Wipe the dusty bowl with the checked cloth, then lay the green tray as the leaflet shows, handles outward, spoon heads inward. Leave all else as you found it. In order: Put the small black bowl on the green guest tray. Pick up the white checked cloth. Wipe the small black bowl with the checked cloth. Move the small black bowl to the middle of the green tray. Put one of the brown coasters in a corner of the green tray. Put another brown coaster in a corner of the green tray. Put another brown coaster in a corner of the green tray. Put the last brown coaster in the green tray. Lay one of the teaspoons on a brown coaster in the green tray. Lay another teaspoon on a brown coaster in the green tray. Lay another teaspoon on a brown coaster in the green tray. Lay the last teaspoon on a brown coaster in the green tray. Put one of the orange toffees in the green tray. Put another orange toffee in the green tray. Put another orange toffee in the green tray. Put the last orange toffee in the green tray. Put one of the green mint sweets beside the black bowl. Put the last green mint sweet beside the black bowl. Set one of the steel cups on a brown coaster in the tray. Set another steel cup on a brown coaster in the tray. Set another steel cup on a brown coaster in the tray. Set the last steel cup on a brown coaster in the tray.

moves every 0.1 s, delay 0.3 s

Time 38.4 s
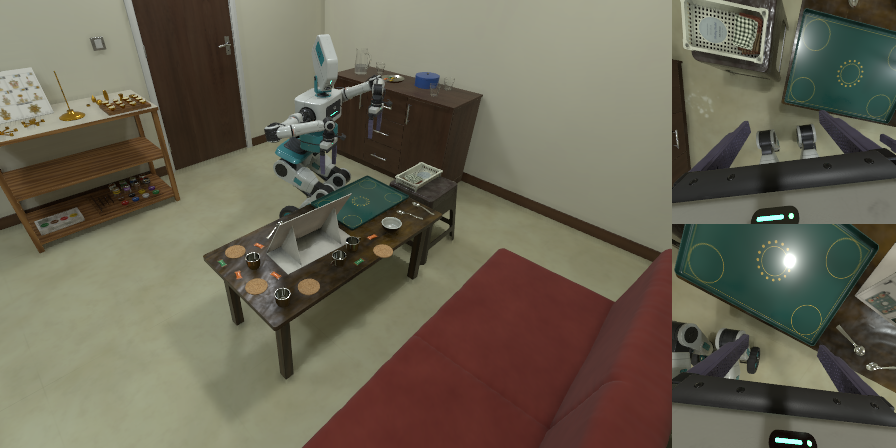C536 R493758742500600500456500410128e420700730 L562730805500600500456500410128e568675879

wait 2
R503500502502502499500
R508500505504505497500
R513500508506508495500
R518499511509512494500
R524497513513515492500
R530494515516518491500
R535489516518521490500
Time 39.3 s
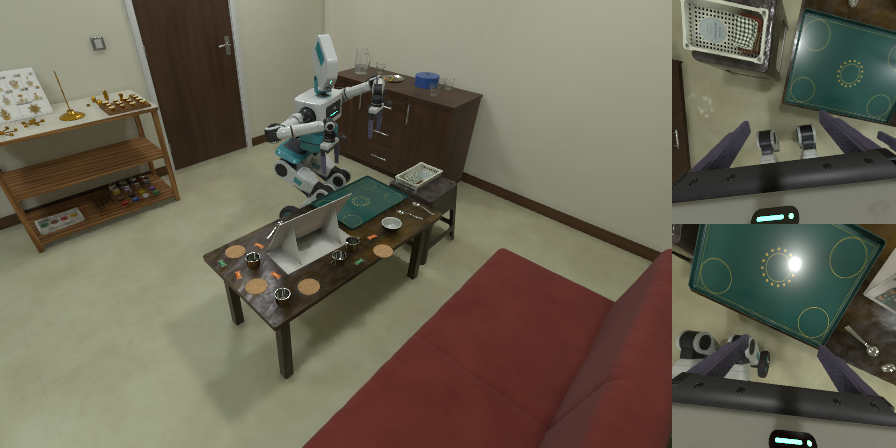C536 R499757745507599509445511417128e420703729 L562730805500600500456500410128e568675879

R541486516522524490500
R546479514526527490500
R550472512530529491500e507515497 Le500500501
R553464507533531492500
R556457500537532492500
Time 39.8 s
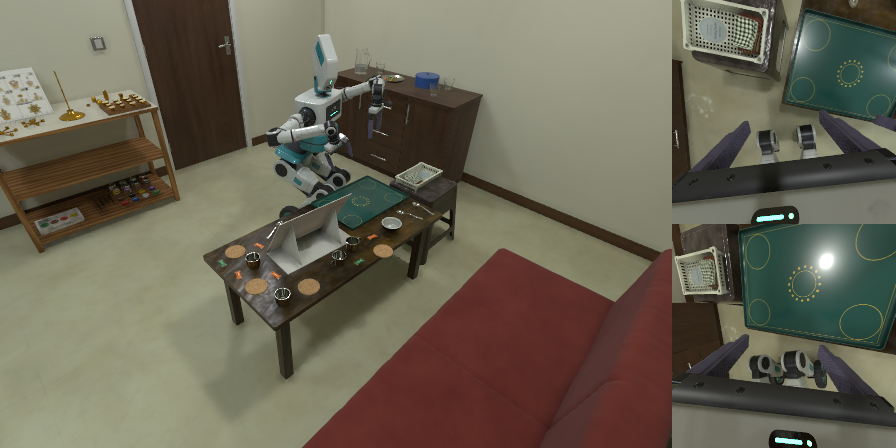C536 R519751753535586537423549458128e422708728 L562730805500600500456500410128e568675879

R557452491542533494500e510512497
R557447481547533495500e510512498
R555443469551532496500e512513498
R551444457555530497500e514513498
R548445446559528498500e519511497
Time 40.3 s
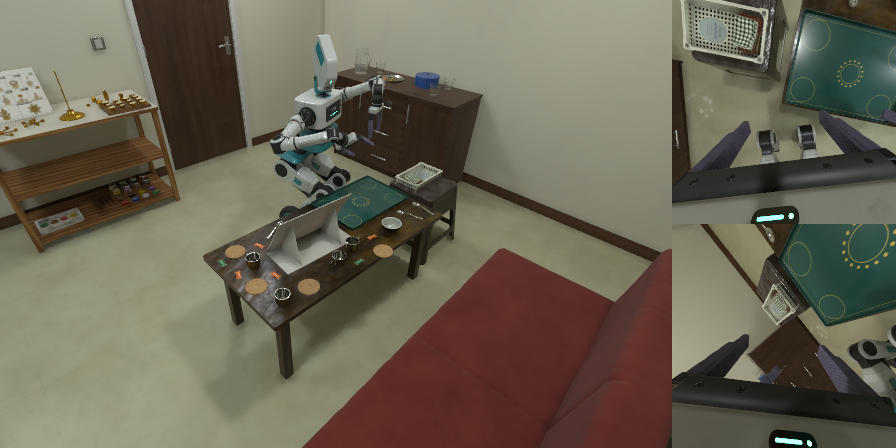C536 R552723749576538553436549558128e429717726 L562730805500600500456500410128e568675879

R544450435563526498500e520512498
R539458427566524497500e523511498
R535470421568521496500e525511499
R533484419571519495500e529512500
R532501421573517495500e532509501
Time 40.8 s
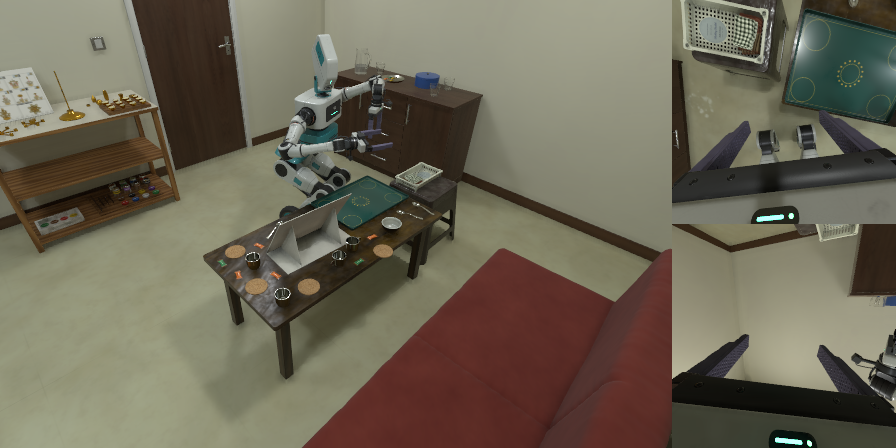C536 R574698719596489525472463589128e440724725 L562730805500600500456500410128e568675879

R531518428573516494500
R530534440570515495500
R529549454566515497500
R525556467562517498500
R520560478556519500500e536494507
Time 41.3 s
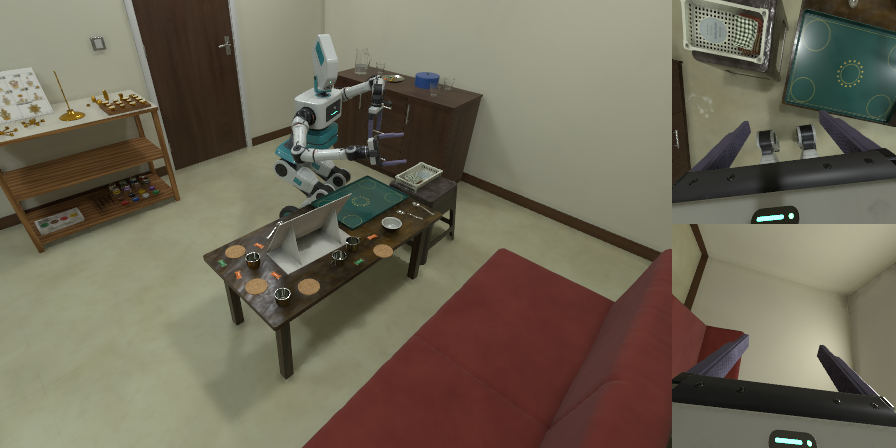C536 R592702680594483469478403487128e459726725 L562730805500600500456500410128e568675879

R513559486549521502500e534487507
R503551491543523503500e531482507
R495545496538524503500e528479507
R488535497532525503500e525479508
R483527499527525503500e522481509
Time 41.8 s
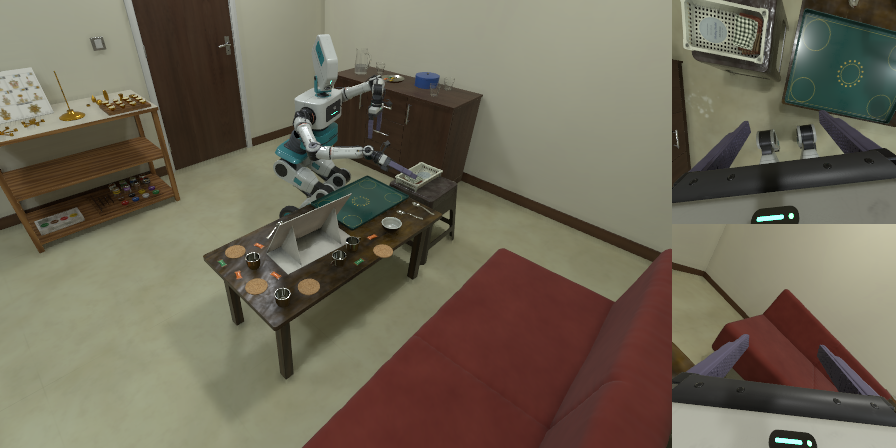C536 R601732668576528441455457422128e478721728 L562730805500600500456500410128e568675879

R479518500522525502500e520480508
R477511501518525502500e518479508
R476506502515524502500e517482510
R477501504513522501500e514483509 Le500498500
R479498504510519501500e510484508
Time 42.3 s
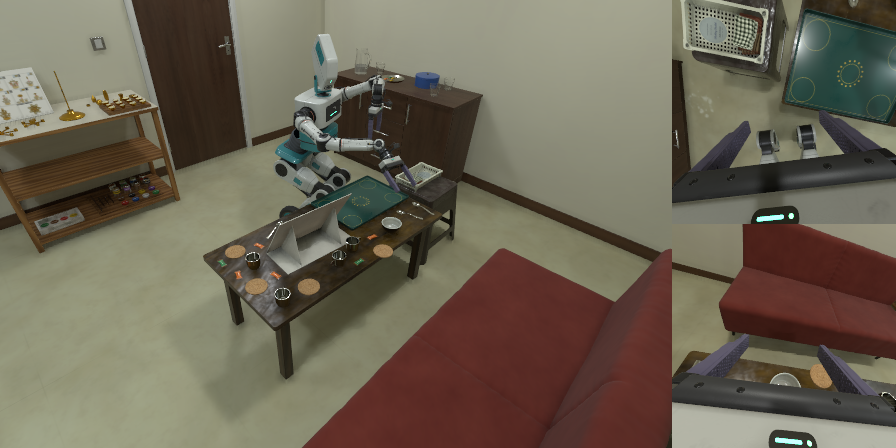C536 R591746667544561434421492440128e489710732 L562730805500600500456500410128e568675879

R482497504507516501500e509487507
R485496504505513501500e507490506
R488496503504511501500e505492506
R492497502503507500500e503494503
R495499501501504500500
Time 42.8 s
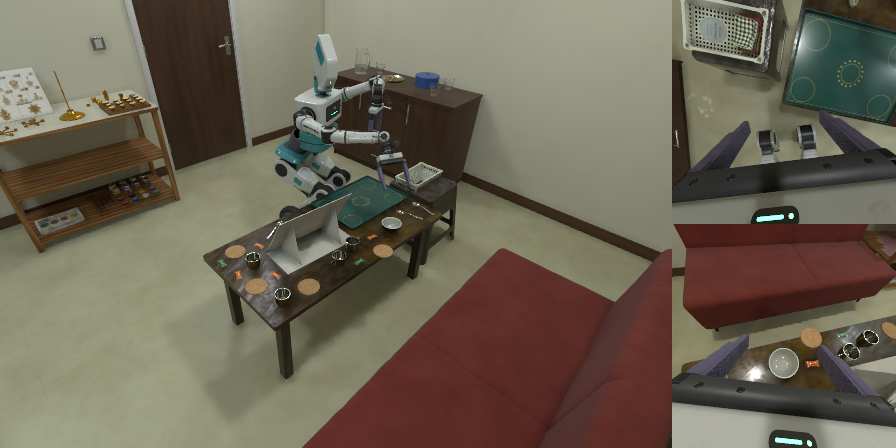C536 R580745670521573434405499469128e495703736 L562730805500600500456500410128e568675879

R498500500
hold
hold
hold
R500501500e501500501 L500501500e500503500
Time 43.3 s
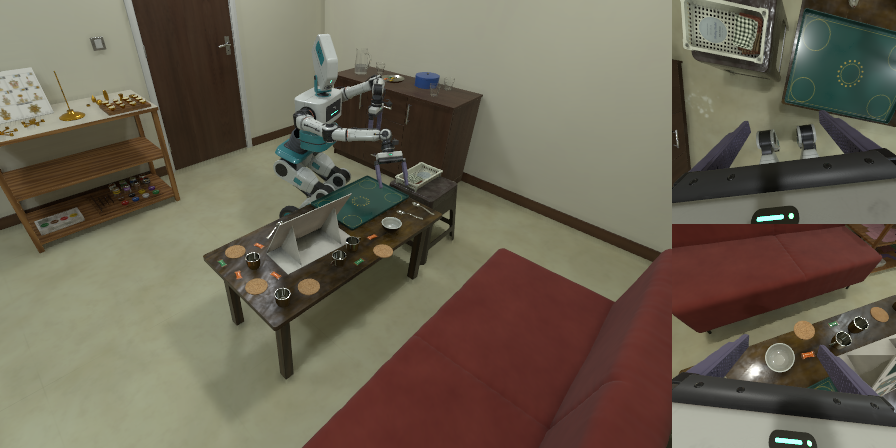C536 R578744670516574435403500477128e496701737 L562730805500600500456500410128e568674879

R500506500e501505501 L500506500e500508500
R500514500e500514500 L500514500e500515500
R500521500e500520500 L500520500e500520500
R500523500e500522500 L500523500e500522500
R500520500e500521500 L500521500e500521500
R500515500e501517500 L500515500e500517500
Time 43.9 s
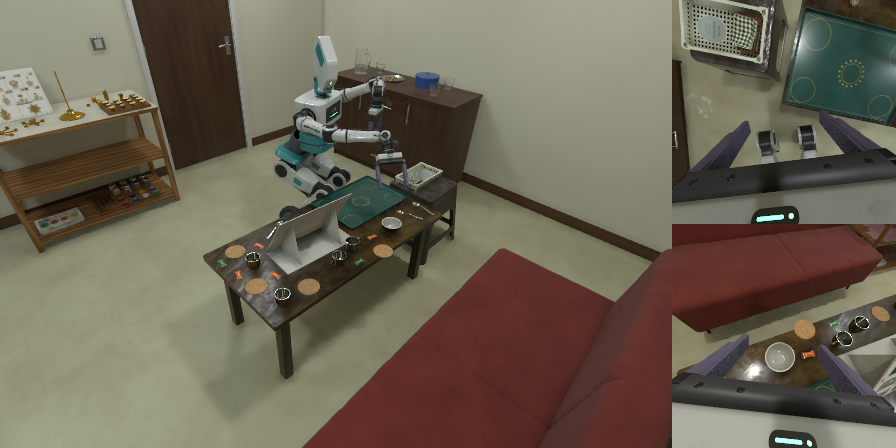C536 R578748670516574435403500476128e496707737 L562735805500600500456500410128e568680879

R500508500 L500507500
hold
hold
hold
hold
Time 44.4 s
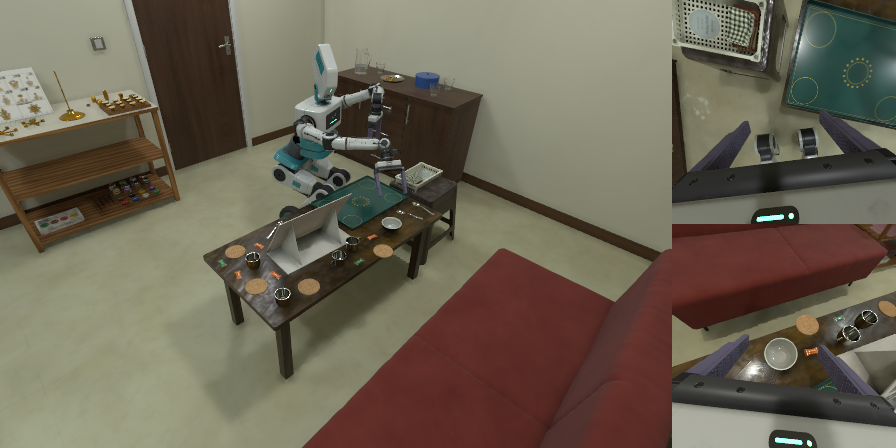C536 R578756670516574435403500476128e496714737 L562742805500600500456500410128e568687879

R500486500500500500460
R500473500500500500460
R500474501500500500460
R500485500500500500460
R500493499500500500460
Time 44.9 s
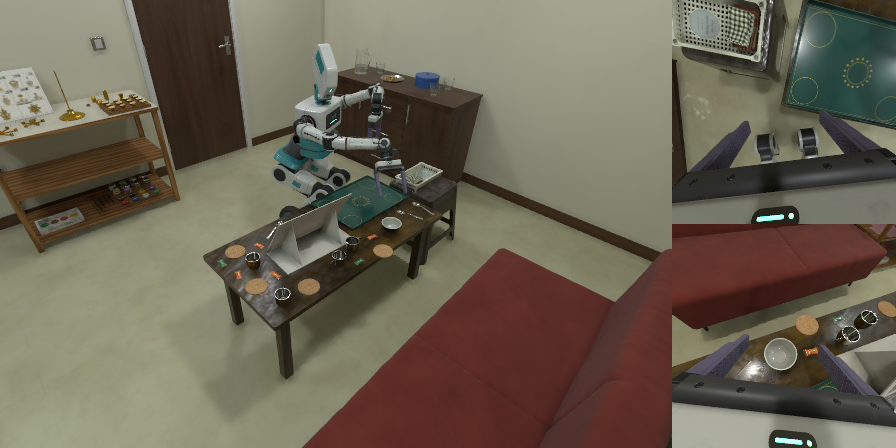C536 R578752670516574435403500476128e496711737 L562743805500600500456500410128e568687879

R500498500500500500460
R500501500500500500477
hold
R500500500
hold
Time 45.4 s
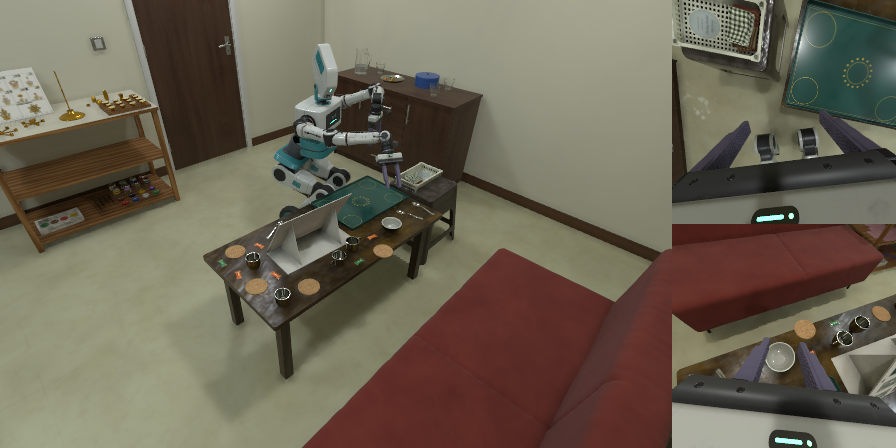C536 R578746670516574435403500476040e497709738 L562743805500600500456500410128e568687879

hold
B504500495
B515500481
R500502499 B529499463
R499503498 L500501498 B539498452
B540498451
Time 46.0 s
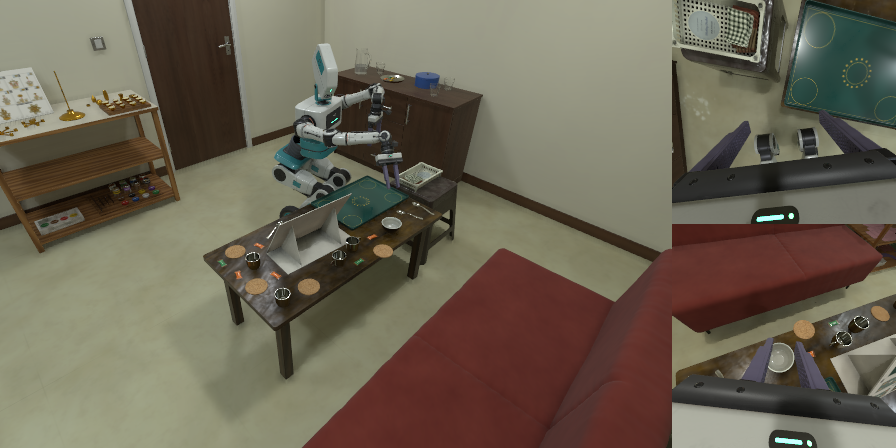C536 R574746664513574434402500480040e497709736 L564742799500600500452500412128e571687875

B532499461
B517500478
R500498501 L500499501
R501498501 L500499502
hold
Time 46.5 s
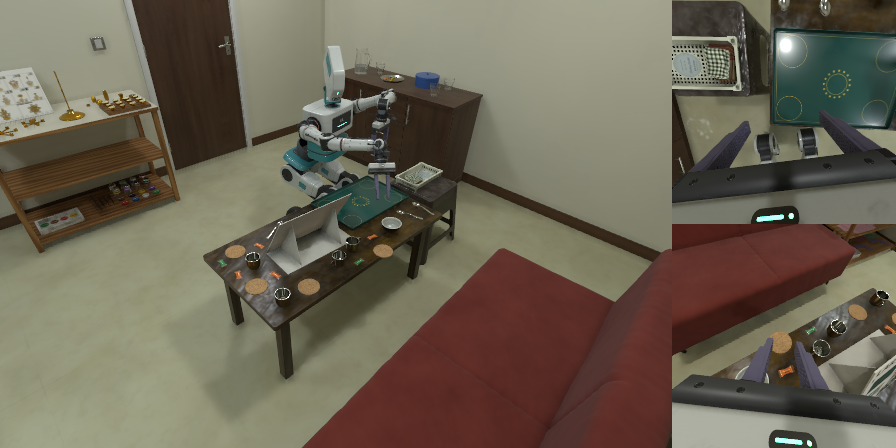C536 R560747643504574433400500494040e492709724 L569743778500600500441500419128e587687850

hold
R500500500
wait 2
R504517503499489498500
R508534507498479496500
R507542508499475494500
